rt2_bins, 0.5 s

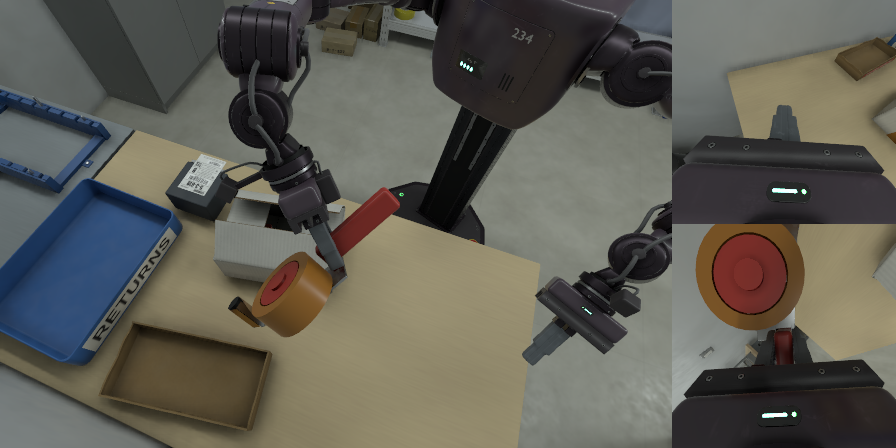R 647 45 365, 13 66 -74, -52 -58 -62, 22. L 520 359 230, 81 -8 -58, -9 -100 1, 0. Base. Camera 800 182 834, -36 -31 -88, -66 75 1

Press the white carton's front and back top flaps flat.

0 141 63 137 164 165 79 255 129 124 128 128 127 126 162 128 128 128
